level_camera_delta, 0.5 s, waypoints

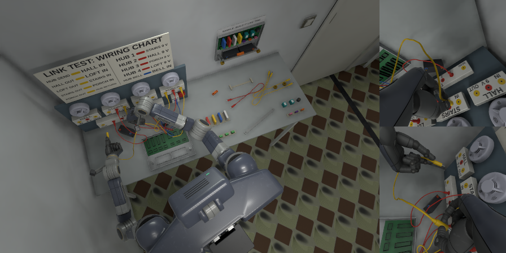R -314 1210 481, 17 99 -3, -97 17 18, 0, tips 18 35 106, 19 55 108, 6 45 63, -10 43 56, -22 42 50. L -481 1222 394, -36 -3 93, -8 -100 -6, 0, tips 14 -38 125, 17 -54 126, 6 -44 67, -10 -42 60, -22 -40 54. Base. Camera 1474, -3 93 36, 100 3 0

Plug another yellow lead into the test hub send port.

R507587431500500500501t501512495i502486490m500500501r500500500l501500501 L454621498493497531500t502489497i502511496m500500498r499500498l500499499 B500500500
